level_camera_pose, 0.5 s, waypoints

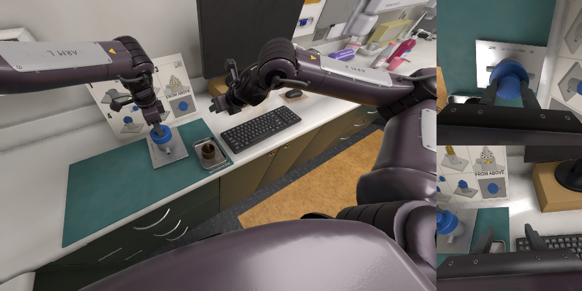R 6 344 453, -36 71 61, 86 0 51, 60. L -236 419 406, 0 100 0, -45 0 89, 42. Base. Camera 548, 0 79 61, 100 0 0
R501586363464571561586500551060 L441605352500600500455500589042 B500500500

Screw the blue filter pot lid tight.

R501586363464571561586500551059 L441605351500600500457500590070
